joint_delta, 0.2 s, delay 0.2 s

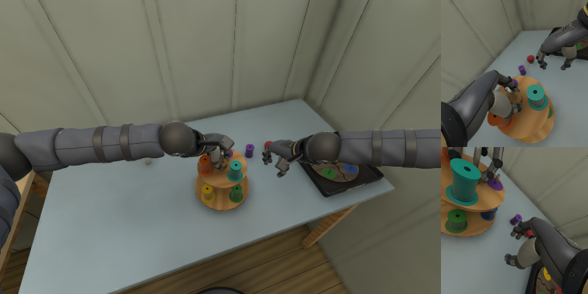R joints 96 53 -122 115 47 -38 58, 515 -177 102, 1 0 -100, 89 46 0, 44, tips 15 17 124, 24 76 126, 6 77 125, -10 40 66, -21 39 60. L joints 77 34 -91 114 46 -59 77, 496 -6 154, -8 -26 -96, -95 31 -1, 22, tips 15 -28 124, 23 -65 125, 6 -66 125, -10 -43 56, -22 -42 51. Torso joints 720. Base. Head 0 48. Camera 129 0 630, 67 0 -74, 0 -100 0

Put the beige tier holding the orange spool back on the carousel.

R499500500499499501500501t500500500i500500500m500500500r500500500l500500500 L478498489491470515507485t502479493i498509497m500511496r500500500l500500500 B500500500
